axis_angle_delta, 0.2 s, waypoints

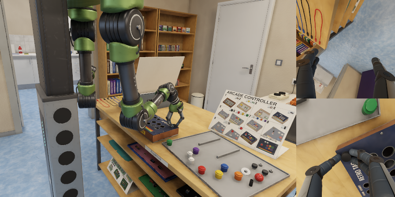R 527 -58 876, -2 -1 -100, -94 34 1, 20, tips 0 -19 144, 12 17 146, -12 18 146. L 165 595 941, 16 53 -83, -85 -36 -39, 126, tips 0 75 145, 12 -74 147, -12 -74 147. Base. Camera -236 -837 1366, 55 78 -29, 82 -57 4

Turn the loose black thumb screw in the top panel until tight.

right position: 0.1 0.0 0.0; rotation: 0.02 -0.02 1.00 28.3; gripper: 1.7; thumb: 0.0 0.1 0.1; index: 0.0 -0.2 0.0; middle: 0.0 -0.3 0.0
left position: 0.0 0.0 0.0; rotation: 0.98 0.18 -0.08 0.1
base: 0.0 0.0 0.0
